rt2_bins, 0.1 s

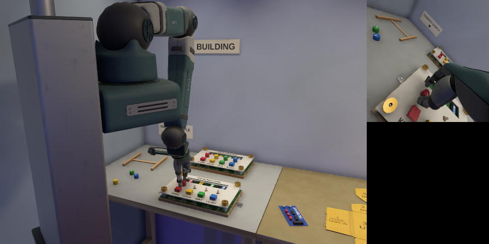R 360 223 55, 0 0 -100, 83 56 0, 17, tips 15 24 125, 15 70 125, 7 43 73. Base. Camera -223 -601 550, 56 79 -26, 81 -59 -1

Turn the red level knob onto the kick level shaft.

0 128 131 128 128 128 129 209 128 128 128 128 128 128 128 128 128 128 128 128
